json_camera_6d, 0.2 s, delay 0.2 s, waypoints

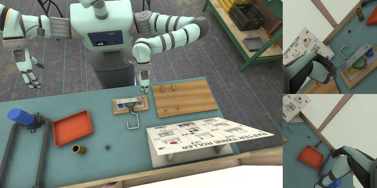R -404 -70 537, -2 46 89, 16 88 -46, 81, tips 13 -10 103, 18 89 104, 3 90 105. L 9 -25 694, -1 47 88, -20 -87 45, 8, tips 13 -28 104, 20 -46 105, 5 -51 105. Base. Camera 1545, 2 -47 -88
{"right": {"position": [-0.404, -0.070, 0.537], "rotation": [0.987, -0.133, 0.091, 0.160, 0.876, -0.456], "gripper": 0.081, "thumb": [0.013, -0.010, 0.103], "index": [0.018, 0.089, 0.104], "middle": [0.003, 0.090, 0.105]}, "left": {"position": [0.009, -0.025, 0.694], "rotation": [-0.979, 0.176, -0.106, -0.205, -0.867, 0.455], "gripper": 0.008, "thumb": [0.013, -0.028, 0.104], "index": [0.020, -0.046, 0.105], "middle": [0.005, -0.051, 0.105]}, "base": [0.000, 0.000, 0.000]}

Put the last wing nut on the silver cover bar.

{"right": {"position": [-0.404, -0.071, 0.537], "rotation": [0.987, -0.133, 0.091, 0.160, 0.875, -0.457], "gripper": 0.081, "thumb": [0.013, -0.010, 0.103], "index": [0.018, 0.089, 0.104], "middle": [0.003, 0.090, 0.105]}, "left": {"position": [-0.084, -0.003, 0.667], "rotation": [-0.976, 0.183, -0.116, -0.216, -0.863, 0.457], "gripper": 0.000, "thumb": [0.014, -0.042, 0.099], "index": [0.019, -0.041, 0.102], "middle": [0.005, -0.043, 0.101]}, "base": [0.000, 0.000, 0.000]}
